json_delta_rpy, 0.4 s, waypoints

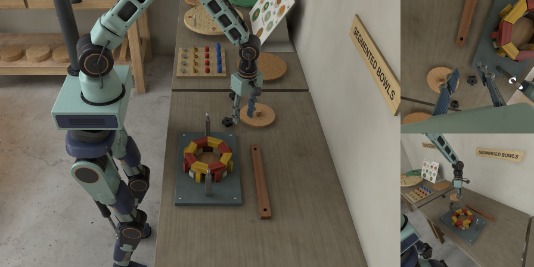R 517 27 124, 0 0 -100, -83 -55 0, 52. Base. Camera 367 -1033 1042, -1 72 -69, 100 0 0

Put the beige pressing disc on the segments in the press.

{"arm": {"position": {"x": 74.5, "y": 122.6, "z": -26.0}, "rotation": {"roll": 0.1, "pitch": -0.4, "yaw": 11.1}}, "base": {"forward": -0.2, "left": 0.0, "turn_left": 0.0}}
